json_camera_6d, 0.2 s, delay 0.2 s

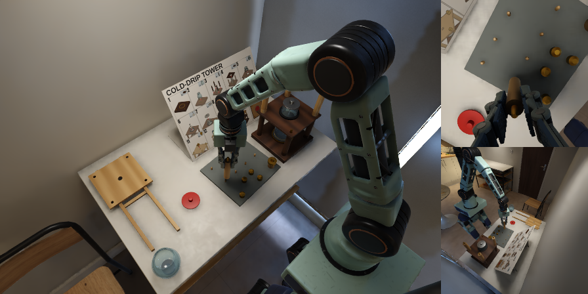R 24 52 944, -2 60 80, 100 0 2, 21. Base. Camera 914, 1 -60 -80
{"arm": {"position": [0.024, 0.052, 0.944], "rotation": [-0.010, -0.800, 0.599, 1.000, 0.003, 0.022], "gripper": 0.021}, "base": [0.000, 0.000, 0.000]}

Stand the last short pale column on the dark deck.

{"arm": {"position": [0.068, 0.005, 0.924], "rotation": [-0.010, -0.799, 0.602, 1.000, 0.000, 0.016], "gripper": 0.011}, "base": [0.000, 0.000, -0.001]}
